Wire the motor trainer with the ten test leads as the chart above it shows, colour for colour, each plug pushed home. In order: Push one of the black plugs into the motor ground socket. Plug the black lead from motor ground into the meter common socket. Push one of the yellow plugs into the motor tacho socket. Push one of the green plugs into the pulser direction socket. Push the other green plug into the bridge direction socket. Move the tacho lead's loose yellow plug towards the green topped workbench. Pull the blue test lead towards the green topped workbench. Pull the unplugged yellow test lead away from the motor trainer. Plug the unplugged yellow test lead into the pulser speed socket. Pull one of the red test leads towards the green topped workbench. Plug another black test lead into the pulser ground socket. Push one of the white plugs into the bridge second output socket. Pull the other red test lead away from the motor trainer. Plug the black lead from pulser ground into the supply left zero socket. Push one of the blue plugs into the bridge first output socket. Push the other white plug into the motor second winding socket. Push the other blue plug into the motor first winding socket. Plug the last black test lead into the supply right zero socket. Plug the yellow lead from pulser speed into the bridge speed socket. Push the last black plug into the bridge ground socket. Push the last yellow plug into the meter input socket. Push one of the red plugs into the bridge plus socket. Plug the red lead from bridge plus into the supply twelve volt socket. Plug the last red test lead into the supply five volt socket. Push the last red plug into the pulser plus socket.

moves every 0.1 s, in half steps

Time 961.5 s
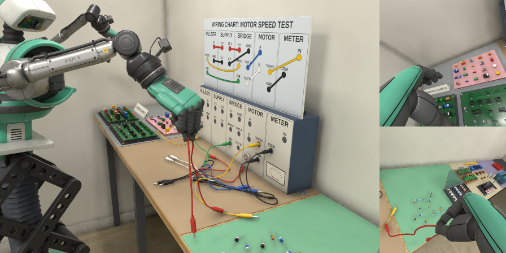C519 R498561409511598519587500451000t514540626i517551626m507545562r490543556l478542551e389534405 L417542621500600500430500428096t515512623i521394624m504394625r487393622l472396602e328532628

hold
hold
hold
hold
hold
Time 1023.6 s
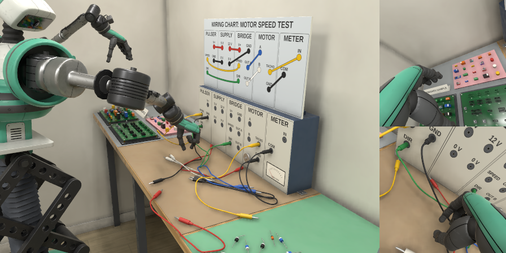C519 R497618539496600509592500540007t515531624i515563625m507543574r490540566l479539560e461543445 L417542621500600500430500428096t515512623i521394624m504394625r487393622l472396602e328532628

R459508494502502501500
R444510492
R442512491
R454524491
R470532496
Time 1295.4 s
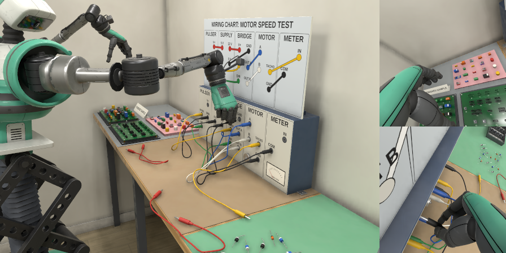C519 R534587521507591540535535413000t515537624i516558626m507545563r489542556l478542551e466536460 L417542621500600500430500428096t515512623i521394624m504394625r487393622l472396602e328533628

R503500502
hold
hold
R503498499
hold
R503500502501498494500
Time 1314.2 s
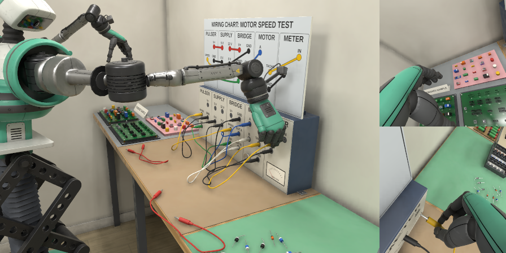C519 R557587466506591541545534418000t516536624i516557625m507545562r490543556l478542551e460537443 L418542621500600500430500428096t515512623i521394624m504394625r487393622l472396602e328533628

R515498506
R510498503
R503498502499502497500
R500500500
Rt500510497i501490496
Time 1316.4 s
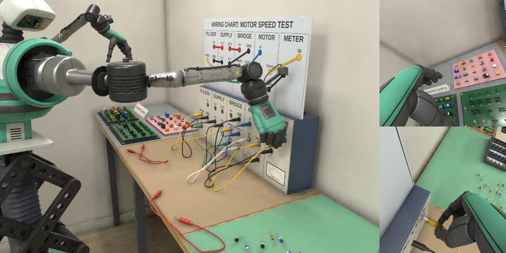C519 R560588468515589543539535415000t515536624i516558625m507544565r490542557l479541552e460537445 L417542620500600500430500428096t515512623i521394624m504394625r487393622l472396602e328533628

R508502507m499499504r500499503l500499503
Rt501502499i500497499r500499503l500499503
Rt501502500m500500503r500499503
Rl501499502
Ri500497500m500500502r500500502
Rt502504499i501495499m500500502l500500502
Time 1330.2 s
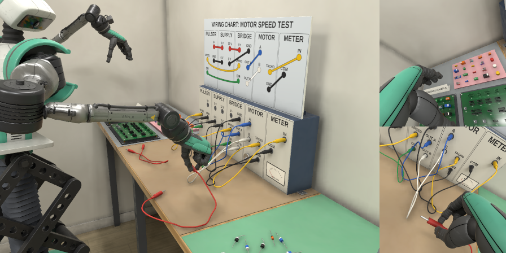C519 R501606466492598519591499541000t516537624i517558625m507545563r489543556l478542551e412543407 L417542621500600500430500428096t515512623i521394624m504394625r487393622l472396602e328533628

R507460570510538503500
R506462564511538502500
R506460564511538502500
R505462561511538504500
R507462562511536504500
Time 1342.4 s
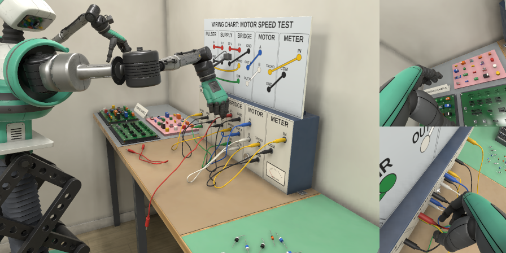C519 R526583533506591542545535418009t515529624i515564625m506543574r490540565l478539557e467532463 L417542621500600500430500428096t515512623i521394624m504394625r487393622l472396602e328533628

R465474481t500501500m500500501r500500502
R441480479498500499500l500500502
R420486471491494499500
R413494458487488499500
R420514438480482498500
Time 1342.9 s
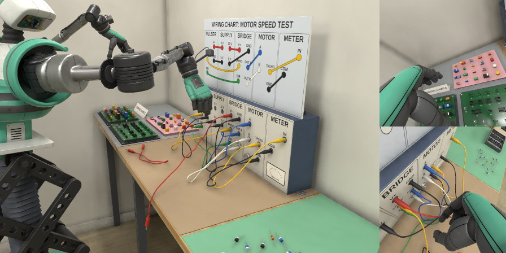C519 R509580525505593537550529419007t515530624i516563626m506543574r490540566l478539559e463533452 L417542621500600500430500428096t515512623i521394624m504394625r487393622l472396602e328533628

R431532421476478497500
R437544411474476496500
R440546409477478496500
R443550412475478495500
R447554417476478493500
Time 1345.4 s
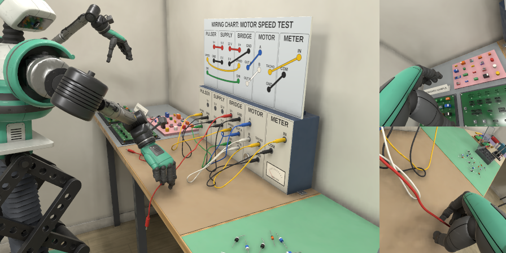C519 R479626478505600506573500431010t515529624i515564626m506543575r490540566l478539559e439540419 L417542621500600500430500428096t515512623i521394624m504394625r487393622l472396602e328533628

hold
Rt500503500i500496500
Rt500505500i501494500
Rt500505500i501493500
Rt500505500i501493500
Rt500504500i501494500
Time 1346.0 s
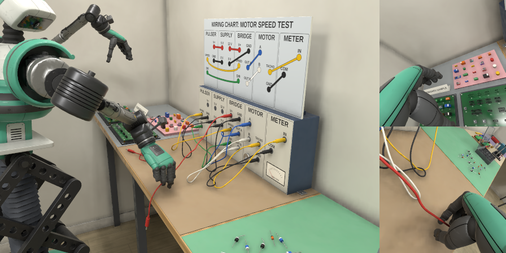C519 R479626478505600506573500431002t515534624i516557626m506543575r490540566l478539559e439540419 L417542621500600500430500428096t515512623i521394624m504394625r487393622l472396602e328533628

Rt500504500i501493499
Rt500504500
Rt500504500
Rt500505500i500499500
Rt500505500
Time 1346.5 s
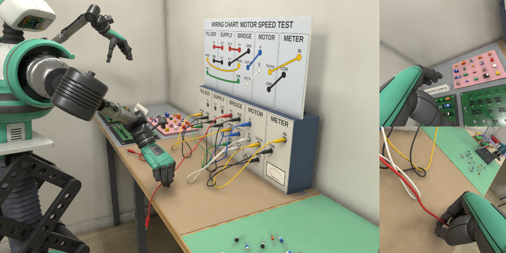C519 R479626478505600506573500431000t515539625i517552626m506543575r490540566l478539559e439540419 L417542621500600500430500428096t515512623i521394624m504394625r487393622l472396602e328533628

Rt501505499i501495499m500500499r500500499
Rt501511496i502488496m500500497r500500497l501500498
Rt501505498i501494498
Ri501494498m500500497r500500497l501500497
Rt501512496i501489496m500500497r500500497
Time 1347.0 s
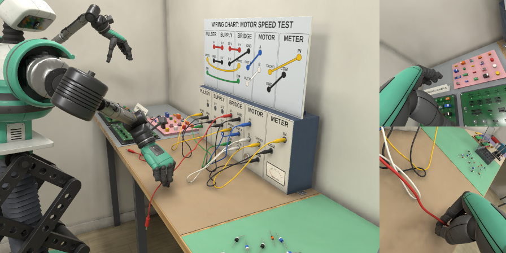C519 R479626478505600506573500431000t515539625i517549625m506543571r490540563l479539557e439540419 L417542621500600500430500428096t515512623i521394624m504394625r487393622l472396602e328533628

Rt502520493i503483492m500500497r500500497l500500498
Rt502521492i503482492m500500497r500500497l500500498
Rm500500497r500500497l500501498
R500498500t503520492i503481491m500500497l501501498
R502486504500502500500t503521491i503479490m500500497r500501497l501501498
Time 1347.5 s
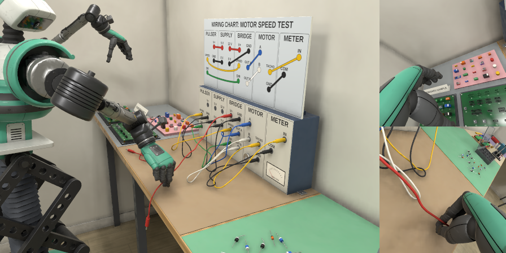C519 R479625478505600506573500431000t514541624i518549625m506543566r490540559l479540553e439540419 L417542621500600500430500428096t515512623i521394624m504394625r487393622l472396602e328533628

R508468510500506500500t504522491m500500497l500501498
R511454513500506500500t504522491m500501498
R511452516499506502500m500501498r500501499l500501499
R511450516498508499500r500501499l500501499
R513450517498508499500m500501499e511506509
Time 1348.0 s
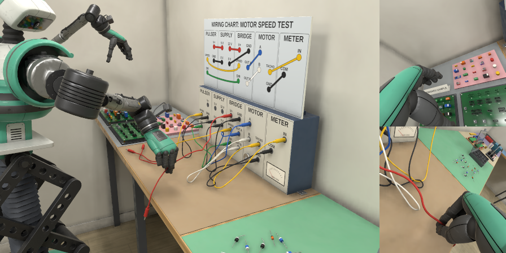C519 R482614481506600505568500427000t513541624i517549625m506545563r490542557l478542551e440540420 L417542621500600500430500428096t515512623i521394624m504394625r487393622l472396602e328533628

R516458524r499501499e513506513
R518468532500498500500r499501499
R522478541500494500500
R523488544501492498500
R523492547501492498500r500501500
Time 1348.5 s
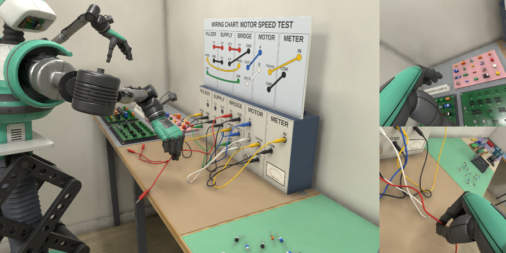C519 R487608491506600506570500429000t513541624i517549625m506545563r490543556l478542551e446541425 L417542621500600500430500428096t515512623i521394624m504394625r487393622l472396602e329533628

R522494546503492499500
R521496547503490499500
R523500547501490498500
R522510546500490500500e532494540
R519520542500490500500e530492539
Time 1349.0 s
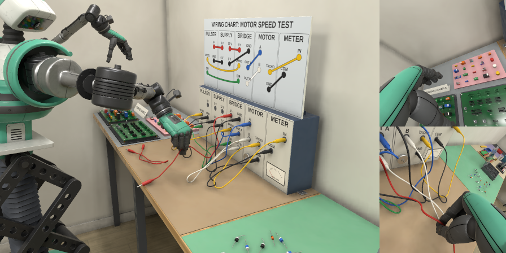C519 R493608503506600507576500435000t513541624i517549625m506545563r490543556l478542551e454540434 L417542621500600500430500428096t515512623i521394624m504394625r487393622l472396602e328533628

R519526539501490498500
R517530538501490498500
R517530538500490500500
R516528535500492500500
R511520525502494501500
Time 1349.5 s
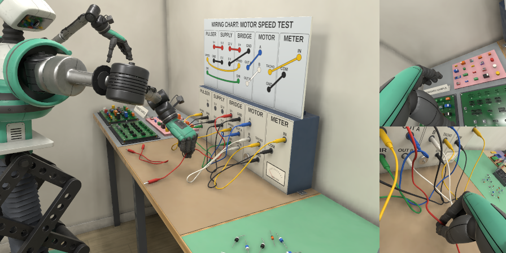C519 R498616512505600507581500441000t513541624i517549625m506545563r490543556l478542551e460540444 L417542621500600500430500428096t515512623i521394624m504394625r487393622l472396602e328533628

hold
hold
hold
hold
hold
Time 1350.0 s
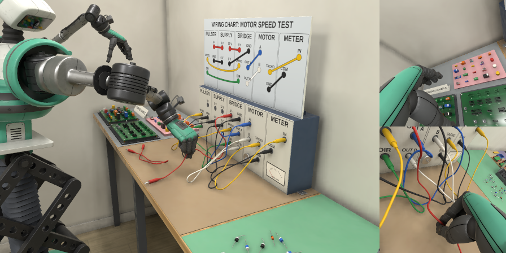C519 R498616513505600508581500442000t513541624i517549625m506545563r490543556l478542551e461540445 L417542621500600500430500428096t515512623i521394624m504394625r487393622l472396602e328533628

R510494511500504500500
R519488523498510499500
R524484530498512499500
R524488530500514500500
R521500527500514500500
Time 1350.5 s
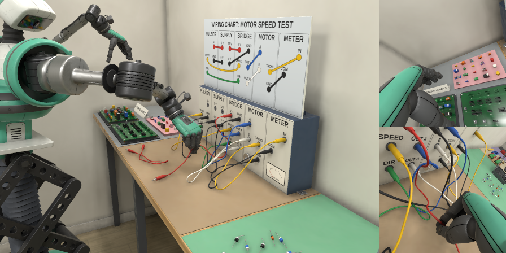C519 R502614518506600507577500436000t513541624i517549625m506545563r490543556l478542551e464539452 L417542621500600500430500428096t515512623i521394624m504394625r487393622l472396602e328533628

R518514525500516500500
R514526520500516500500
R510528518501516498500
R506520510e507500527
R502508504500504500500e503496514
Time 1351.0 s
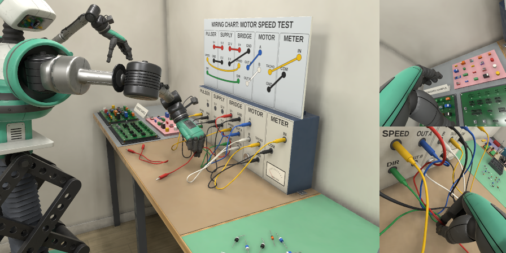C519 R505619523507600506568500427000t513541624i517549625m506545563r490543556l478542551e467541462 L418542621500600500430500428096t515512623i521394624m504394625r487393622l472396602e328533628

hold
hold
hold
R500504500t504518493i503483492m500500501
R500510500t503505497i501497498m500499505r500500503l501498503
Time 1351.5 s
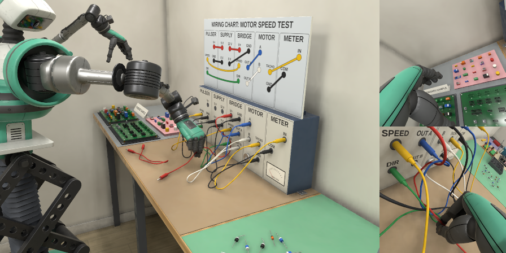C519 R506620523507600506568500426000t513541624i517550625m506545563r490543556l478542551e467541462 L417542621500600500430500428096t515512623i521394624m504394625r487393622l472396602e328533628

R500512500t502489500i498516501m500501507r501496506l501498506
R498508499t502483500i498520501m500499509r500498505l501498507
Rm500499507
Rr500500502l500499503
R500492500t500497500i500502499r500500502
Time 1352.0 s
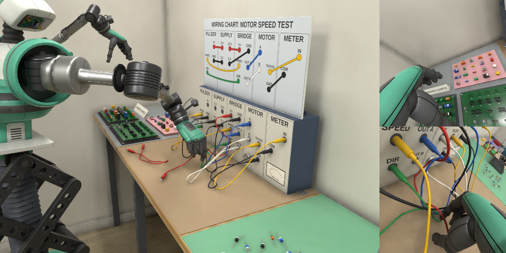C519 R506621523507600506568500426017t515525624i515569626m506544574r490540563l479539559e467541463 L417542621500600500430500428096t515512623i521394624m504394625r487393622l472396602e328533628

R500482500r500500502
R495466497r500500502
R487454495r500500502
R478446489r500500502
R473448486
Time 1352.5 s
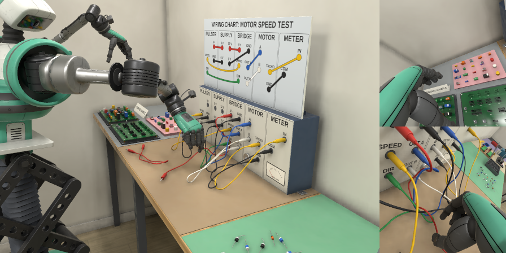C519 R502611521507600506568500426017t515524624i515569625m506544574r490540566l479539559e466539459 L417542621500600500430500428096t515512623i521394624m504394625r487393622l472396602e328533628

R479466488
hold
hold
hold
hold
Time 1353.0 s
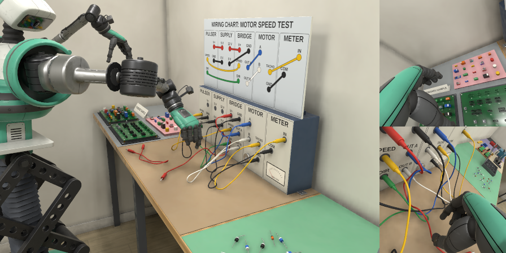C519 R501608520507600506568500426017t515524624i515569625m506544574r490540566l479539559e465538456 L418542621500600500430500428096t515512623i521394624m504394625r487393622l472396602e328533628

R474504485t500503500i500499500
R453508470500498500500t500505500i500496500
R457508470500484500500
R479504485500468500500t500504500i500496500
R490502494500456500500t499500500i499500500
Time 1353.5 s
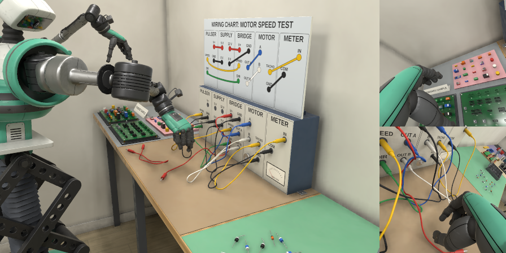C519 R493610516506600507578500437010t515529624i516565625m506544574r490540566l479539559e462539449 L417542620500600500430500428096t515512623i521394624m504394625r487393622l472396602e328533628

R491502495500450500500t500505499i500495499r500500499
R491502492502444501500t500501500i500499500r500499500
R491502492502442501500t500504499i500496499r500499500
R491500492500442500500t501510497i502490497m500500497r500500498l500501498
R490500494500442500500t500501500i499500500m500500501r500501500l501500500
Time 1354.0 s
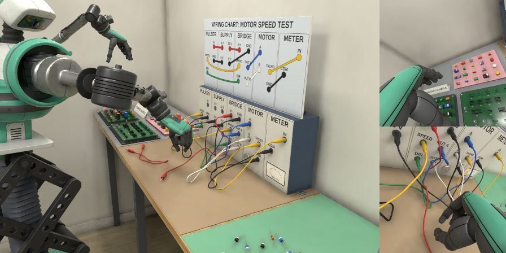C519 R491610514502600509597500477003t515534623i516560624m506544573r490540565l478539559e454540435 L417542620500600500430500428096t515512623i521394624m504394625r487393622l472396602e328533628

R490502494502440501500t501505499i501496499m500500499r500501499l500500499
R490502494502440501500t499494502i499506502m500500502r500500502l500500501
R492500493503442499500r500500501l500500501e450504454
R491500492503442499500e454506461
R490502494500442500500e461504468
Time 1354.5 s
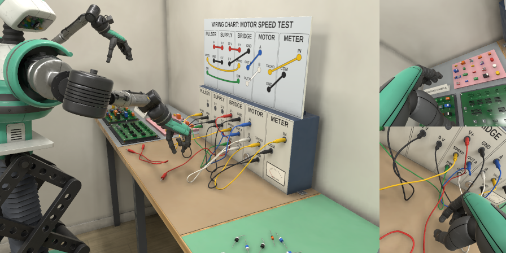C519 R488611512497600509594500533006t515532624i516563625m507544574r490540566l479539559e443540422 L417542621500600500430500428096t515512623i521394624m504394625r487393622l472396602e328533628

R490502494500440500500t500499500e469500474
R490504494500440500500e474500482
R491502492502440501500
R491502492502442501500
R492502493500442500500
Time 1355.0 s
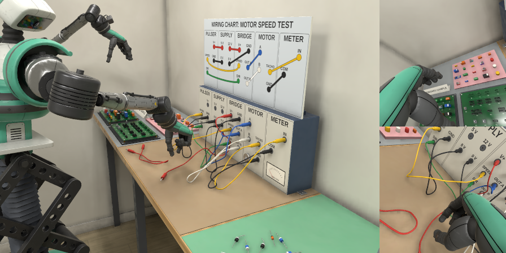C519 R486612511492600506566500575007t515531624i516563625m507544574r490540566l479539559e437540418 L417542621500600500430500428096t515512623i521394624m504394625r487393622l472396602e328533628

R491502495500440500500
R490502494500440500500
R490500494500440500500
R490502494500440500500
R490500497502440501500
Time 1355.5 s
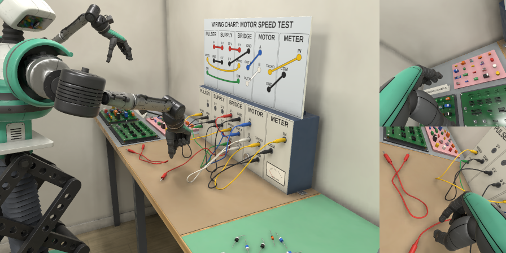C519 R484612509491600502525501597007t515531624i516563625m507544574r490540566l479539559e439539419 L417542621500600500430500428096t515512623i521394624m504394625r487393622l472396602e328533628

R489500496502440501500
R490500494500440500500
R490502494500440500500
R490502494499440502500
R490502494499440502500
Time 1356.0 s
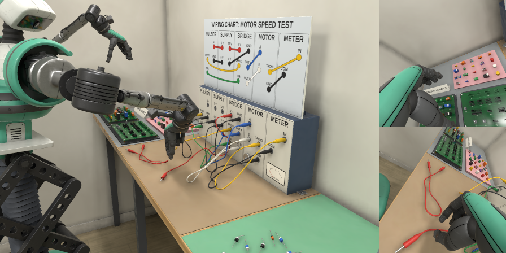C519 R481613507490599496467500595007t515531624i516563625m507544574r490540566l479539560e446540425 L417542621500600500430500428096t515512623i521394624m504394625r487393622l472396602e328533628

R490502494500440500500
R490504494500442500500
R491506495500442500500
R491506495500442500500
R492508498500442500500
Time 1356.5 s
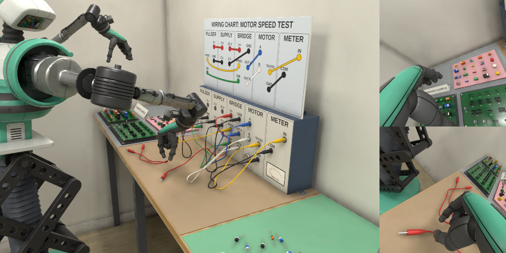C519 R479614506493600493428500570007t515531624i516563625m507544574r490540566l479539560e454540434 L417542621500600500430500428096t515512623i521394624m504394625r487393622l472396602e328533628

R494510499498442499500e533496546
R498510499498446499500
R500508500500452500500
R498516499499462502500
R500518500500470500500
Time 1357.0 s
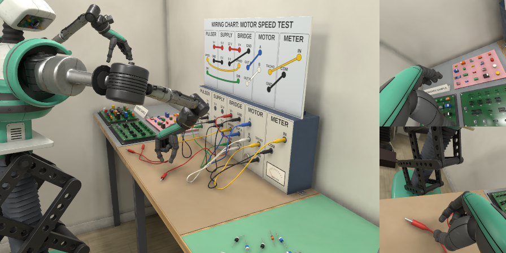C519 R478617506497599490404500529007t515531624i516563625m507544574r490540566l479539560e460539444 L417542621500600500430500428096t515512623i521394624m504394625r487393622l472396602e328533628

R500512500500484500500
hold
hold
R494508483
R491520469498502499500
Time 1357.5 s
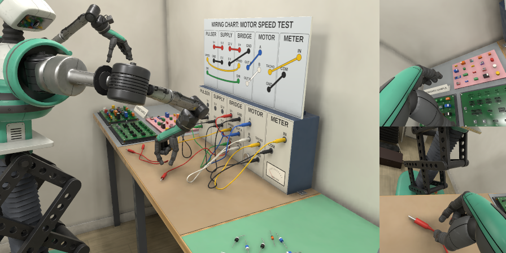C519 R477620504498599490403500525007t515531624i516563625m507544574r490540566l479539560e461540445 L417542621500600500430500428096t515512623i521394624m504394625r487393622l472396602e328533628

R491532469498504499500
R495536481
R498532492
R499524497
R500512500
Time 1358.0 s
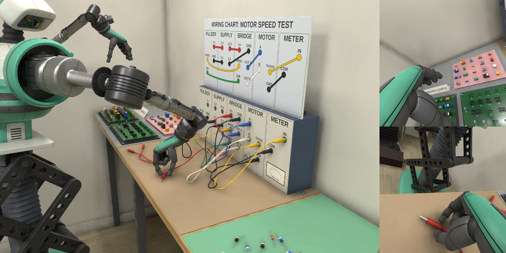C519 R477627500498599489404501526007t515531624i516563625m507544574r490540566l479539560e460541444 L417542621500600500430500428096t515512623i521394624m504394625r487393622l472396602e328533628

hold
hold
R500502500t500505500i500497500
hold
Ri500496500
Rt500506499i500496500
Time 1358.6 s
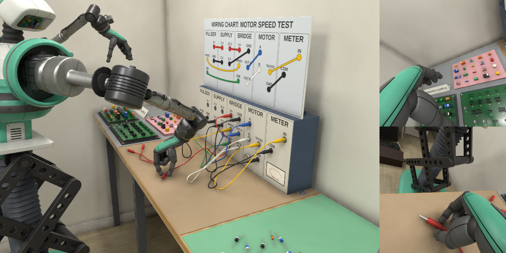C519 R477627500499599489404501527004t515532625i516560625m507544574r490540566l479539560e460541444 L417542621500600500430500428096t515512623i521394624m504394625r487393622l472396602e328533628

Rt500506499i500496500
Rt500507499i501496500
Rt500502499i500499499
R498504499t501506498i501495498m500500498r500500499l500500499
Rt501508497i501493497m500500497r500500497l501500497
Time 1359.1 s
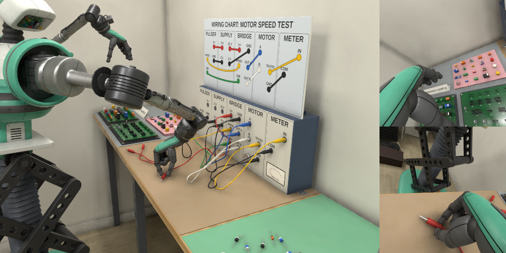C519 R477627500498599489404501527001t515534624i516558625m507544574r490540566l479539559e460542444 L417542621500600500430500428096t515512623i521394624m504394625r487393622l472396602e328533628

Rm500500497
Rm500500497r500500497
Rm500500497r500500497l500500498
Rm500500497l500500498
Rm500500497r500500497l500500498
Rm500500497r500500497l501501498
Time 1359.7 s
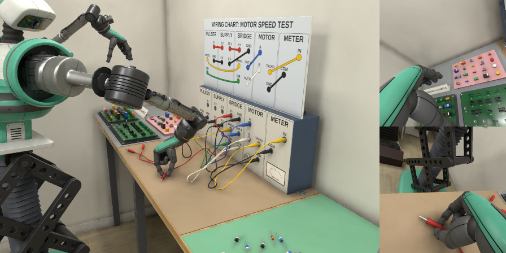C519 R477627500499599489404501527001t515534624i516557625m507544569r490540561l479539555e460542444 L417542621500600500430500428096t515512623i521394624m504394625r487393622l472396602e328533628

hold
Rm500500497r500501498l500501498
hold
hold
R498502499t501511497i501492498m500501498r499501499l500501499
R498500499
